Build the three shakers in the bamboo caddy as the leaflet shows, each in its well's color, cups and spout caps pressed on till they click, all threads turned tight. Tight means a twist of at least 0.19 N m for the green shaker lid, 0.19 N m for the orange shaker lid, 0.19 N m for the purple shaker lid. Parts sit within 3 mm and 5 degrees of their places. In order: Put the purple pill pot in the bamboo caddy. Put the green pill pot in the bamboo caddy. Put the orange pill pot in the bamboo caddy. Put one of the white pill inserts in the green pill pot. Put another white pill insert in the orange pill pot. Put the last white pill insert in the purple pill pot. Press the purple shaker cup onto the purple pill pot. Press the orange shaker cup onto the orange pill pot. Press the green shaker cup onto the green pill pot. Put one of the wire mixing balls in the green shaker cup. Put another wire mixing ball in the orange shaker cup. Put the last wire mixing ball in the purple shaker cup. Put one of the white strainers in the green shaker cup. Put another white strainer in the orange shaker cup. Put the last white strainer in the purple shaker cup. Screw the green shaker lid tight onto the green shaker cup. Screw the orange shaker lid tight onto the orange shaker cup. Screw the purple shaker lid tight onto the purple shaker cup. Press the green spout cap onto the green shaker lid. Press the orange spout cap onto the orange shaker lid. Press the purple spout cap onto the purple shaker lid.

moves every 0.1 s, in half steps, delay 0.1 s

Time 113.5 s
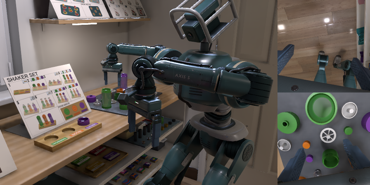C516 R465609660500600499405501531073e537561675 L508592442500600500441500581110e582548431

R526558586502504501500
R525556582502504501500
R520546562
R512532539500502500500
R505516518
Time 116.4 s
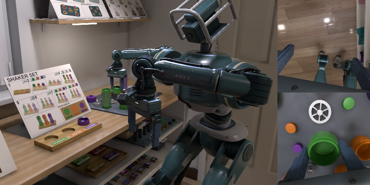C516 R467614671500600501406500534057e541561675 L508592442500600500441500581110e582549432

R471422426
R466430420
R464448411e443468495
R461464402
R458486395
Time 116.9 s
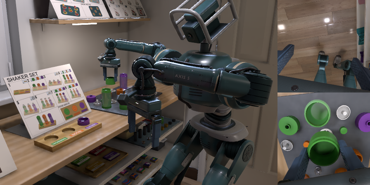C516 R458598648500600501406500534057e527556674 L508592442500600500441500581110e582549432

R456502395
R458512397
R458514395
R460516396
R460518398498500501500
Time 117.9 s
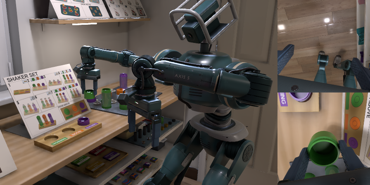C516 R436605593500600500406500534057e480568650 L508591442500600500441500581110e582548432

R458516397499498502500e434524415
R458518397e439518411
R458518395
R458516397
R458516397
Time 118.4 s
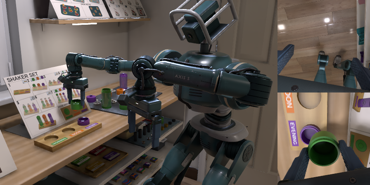C516 R425609565501600500406500533057e464573626 L508592442500600500441500581110e582549432

R458518397
R456518397
R456520397
R457520399
R459526402
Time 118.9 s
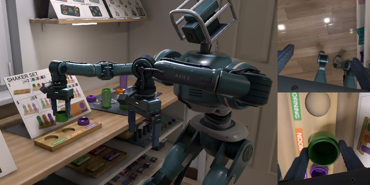C516 R415614537501600500406501533057e459574595 L508592442500600500441500581110e582549432

R460534410
R473540441
R486542475
R493530496
hold
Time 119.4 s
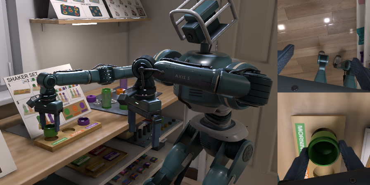C516 R409624524500600500406500533057e462575577 L508592442500600500441500581110e582549432

hold
hold
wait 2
R499504502
R501508502
R501512502
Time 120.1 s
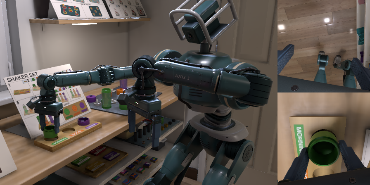C516 R409624524500600500406500533057e462575577 L508592442500600500441500581110e582549432

R500514500
R500514500
R500512500
R500516500
R500522500
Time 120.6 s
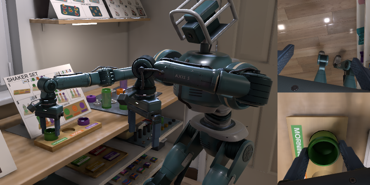C516 R409628524500600500406500533057e462577577 L508592442500600500441500581110e582549432

R500516500
R500506500
hold
hold
R500500500500500500512
hold
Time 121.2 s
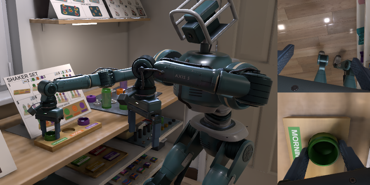C516 R409630524500600500406500533059e462578577 L508592442500600500441500581110e582549432

hold
hold
R500488500
R500470500
R505452518e490476530
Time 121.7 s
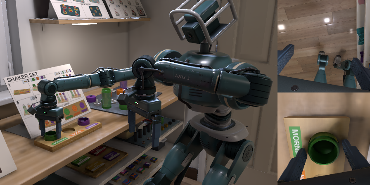C516 R409629524500600500406500533069e462578577 L508592442500600500441500581110e582549432

R513442549500502500500
R519444582500504500500
R523456598500506500500
R527464605501506498500
R529470607501506498500
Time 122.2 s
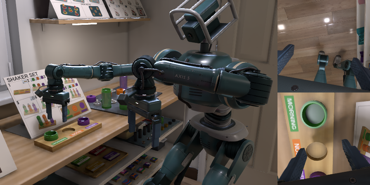C516 R414615544499600500407499536069e459574602 L508592442500600500441500581110e582548432

R529470607
R528470609501504498500
R526470609501506498504
R526470609501506498500
R529472607501506498500
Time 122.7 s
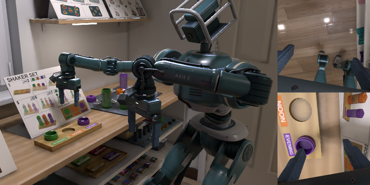C516 R421607573499600500409499541073e466573629 L508592442500600500441500581110e582548431

R529470607501506498500
R527470607501506498500
R527470607501506498500
R527472607501506498500
R527472607500506500500
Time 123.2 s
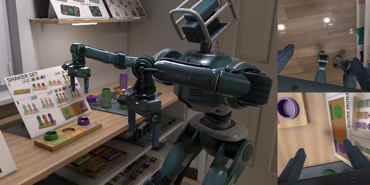C516 R428599601500600500411500546073e480568650 L508592442500600500441500581110e582548431

R526476609500506500500
R526480609
R526492609501504498500
R526504609501506498500e569488544
R528516609500506500500
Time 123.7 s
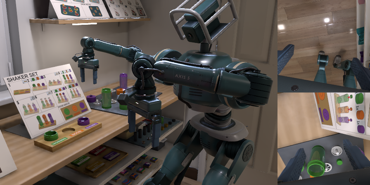C516 R435595630500600499413500550073e498562665 L508592442500600500441500581110e582548431

R528524609502506501500
R527532607502506499500
R526538602500506500500
R526542602500506500500
R526542602502506501500
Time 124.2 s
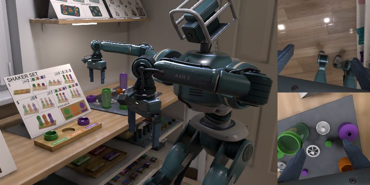C516 R442604658500600499416500554073e515558672 L508592442500600500441500581110e582548432

R524546600502506501500
R524548600e533504507
R524548600500504500500e519510505
R524548600500506500500e513510504
R522544585502506501500
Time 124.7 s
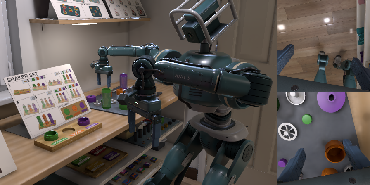C516 R448617685500600499419501558073e522559673 L508592442500600500441500581110e582549432

R517534561
R509522534
R503510513
hold
hold
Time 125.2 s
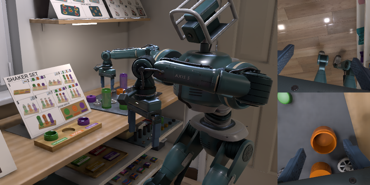C516 R450622694500600500419500559073e522560674 L508592442500600500441500581110e582548432

R498508499
R498520499
R499532498
R501538498
R500532500
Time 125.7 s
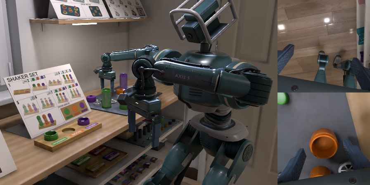C516 R450628693500600500419500559073e521561673 L508592442500600500441500581110e582548432

R500522500498500499460
R500512500498500499460
R500506500500500500460
R500502500500500500460
R500502500500500500490
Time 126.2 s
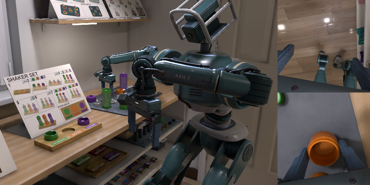C516 R450632693500600499419501559057e520562673 L508592442500600500441500581110e582548432

R500502500500500500490
R500502500500500500490
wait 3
R501482498
R499460489
R492440461
R486430432
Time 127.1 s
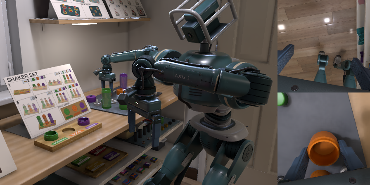C516 R450626692500600499419500559057e522560674 L508592442500600500441500581110e582548432

R483430412
R482436406
R481440403500500500500e480500497
R480442401
R478446399
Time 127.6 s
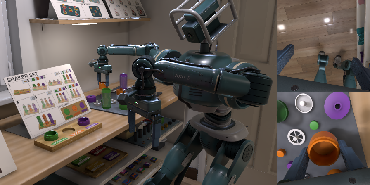C516 R445608668500600500419500559057e519558673 L508592442500600500441500581110e582548432

R481454397
R480466393
R478482390
R477498388
R477508388
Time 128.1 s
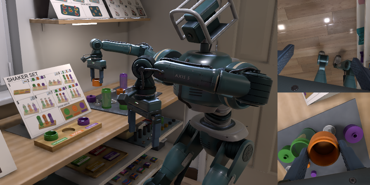C516 R441599643500600500419500559057e509559670 L508592442500600500441500581110e582548432

R477516386
R479520386
R479522388
R478522390
R479522388
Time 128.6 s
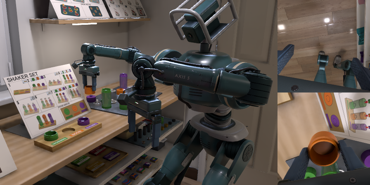C516 R435604610500600501419500559057e487565657 L508592442500600500441500581110e582548432

R479520388
R479520388e433520428
R477522388
R477522388
R478522390
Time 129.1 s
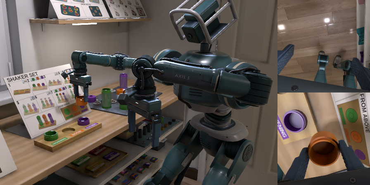C516 R429609581500600501419500559057e470572637 L508592442500600500441500581110e582548432

R479522388
R478524390
R480532393
R481538402
R487544434
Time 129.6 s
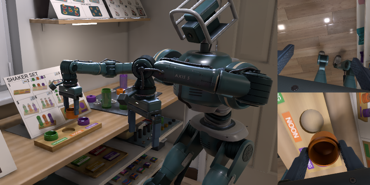C516 R424617551501600501419500559057e461577612 L508592442500600500441500581110e582548432

R493544471
R497528495
R499510502498498499500
hold
R499500502500500500500
